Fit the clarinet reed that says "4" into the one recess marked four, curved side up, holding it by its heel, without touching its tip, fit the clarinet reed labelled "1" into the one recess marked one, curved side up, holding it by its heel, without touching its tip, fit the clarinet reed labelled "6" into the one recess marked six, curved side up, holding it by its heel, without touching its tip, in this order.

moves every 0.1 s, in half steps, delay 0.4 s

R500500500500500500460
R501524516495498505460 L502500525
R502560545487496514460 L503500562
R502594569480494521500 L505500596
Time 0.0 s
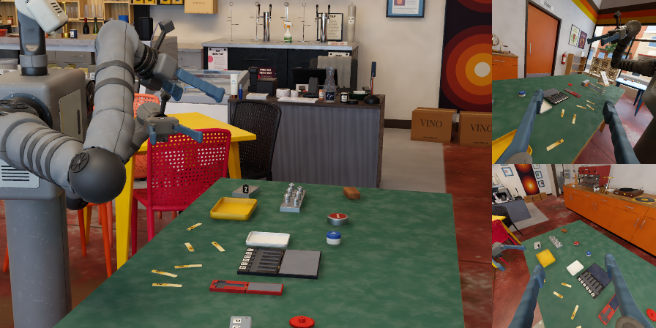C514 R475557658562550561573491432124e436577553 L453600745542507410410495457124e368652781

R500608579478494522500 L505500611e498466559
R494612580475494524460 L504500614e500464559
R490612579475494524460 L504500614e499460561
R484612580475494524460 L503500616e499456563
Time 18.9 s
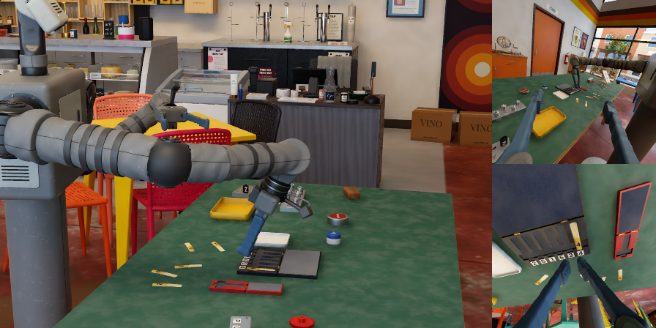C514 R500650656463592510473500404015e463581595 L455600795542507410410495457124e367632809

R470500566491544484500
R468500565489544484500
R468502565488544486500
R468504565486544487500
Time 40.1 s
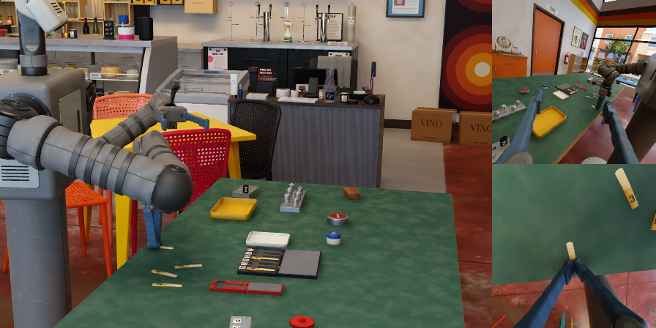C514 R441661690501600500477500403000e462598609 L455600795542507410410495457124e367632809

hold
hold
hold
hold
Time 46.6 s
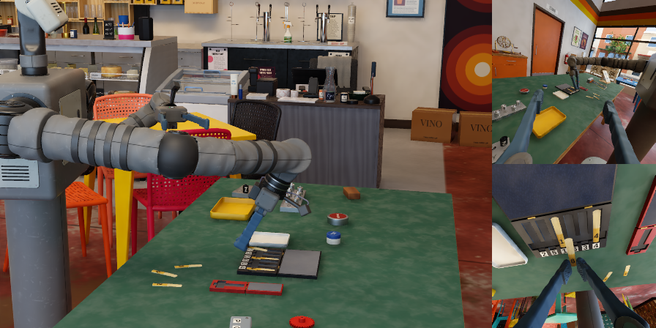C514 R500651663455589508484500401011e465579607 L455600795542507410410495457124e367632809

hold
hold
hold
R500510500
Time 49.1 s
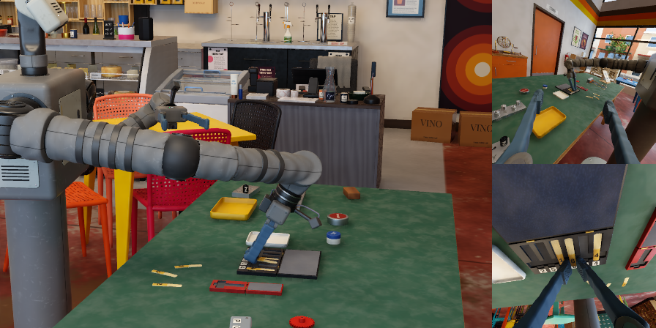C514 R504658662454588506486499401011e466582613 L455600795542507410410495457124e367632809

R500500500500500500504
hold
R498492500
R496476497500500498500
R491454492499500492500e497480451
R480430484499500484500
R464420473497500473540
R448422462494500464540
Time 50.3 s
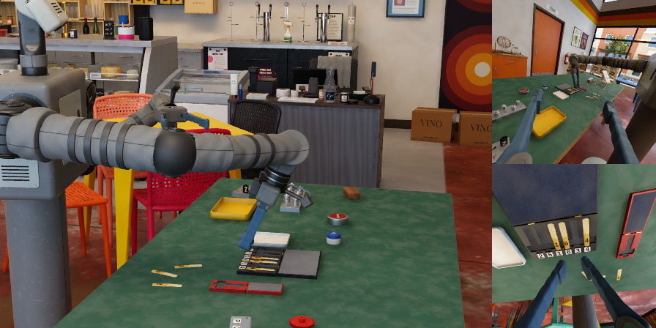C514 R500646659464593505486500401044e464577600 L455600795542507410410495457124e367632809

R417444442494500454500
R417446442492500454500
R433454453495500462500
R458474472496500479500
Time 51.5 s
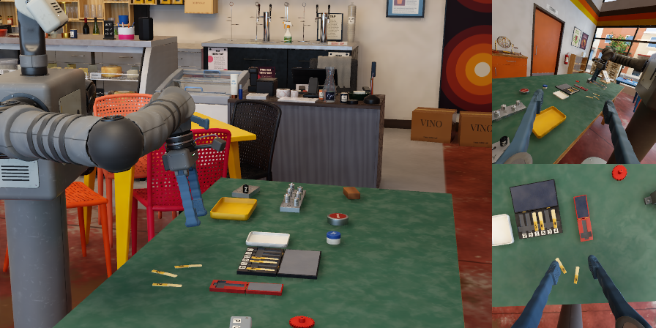C514 R473626640520598497486500401060e443564560 L455600795542507410410495457124e367632809

hold
hold
hold
hold
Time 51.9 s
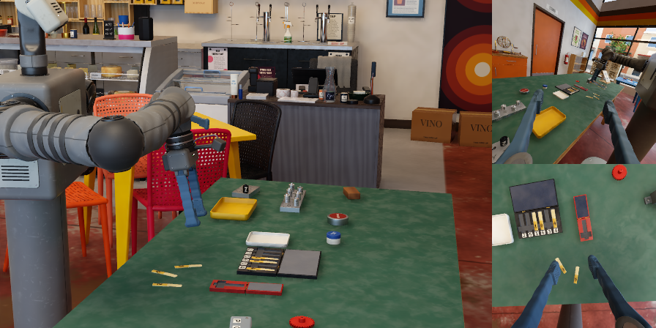C514 R473626640519598497486500401060e443564560 L455600795542507410410495457124e367632809

hold
hold
hold
hold
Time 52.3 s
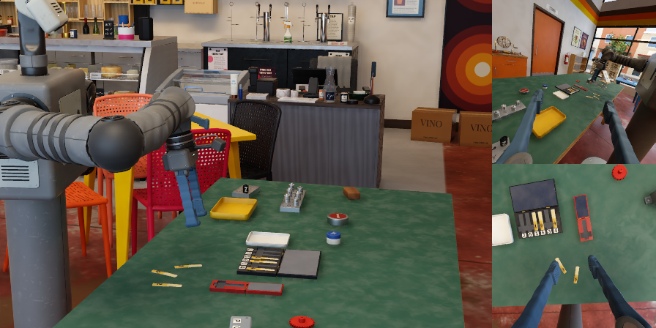C514 R473626640519598497486500401060e443564560 L455600795542507410410495457124e367632809

done
